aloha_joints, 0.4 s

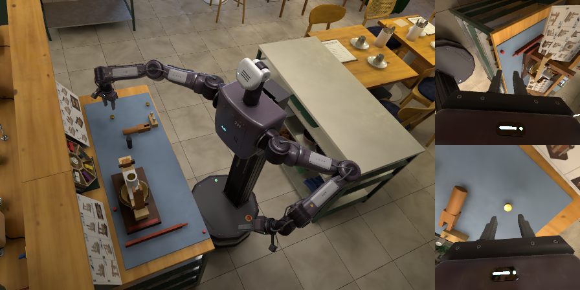R joints 92 60 -134 28 -68 38 -139, 424 -700 123, -1 1 -100, 43 -90 -1, 45. L joints 90 127 -103 130 -50 28 -29, 311 348 210, 42 -58 -70, 64 -35 68, 23. Torso joints 738. Base. Camera 866 582 1490, -46 -41 -79, -77 62 13
[1.564, 2.224, -1.801, 2.262, -0.867, 0.482, -0.503, 0.21, 1.599, 1.039, -2.342, 0.492, -1.179, 0.656, -2.434, 0.41, 0.738, 0.000, 0.000, 0.000]

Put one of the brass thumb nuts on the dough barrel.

[1.564, 2.224, -1.801, 2.263, -0.867, 0.483, -0.503, 0.21, 1.524, 1.017, -2.344, 0.447, -1.115, 0.704, -2.405, 0.41, 0.738, 0.000, 0.000, 0.000]
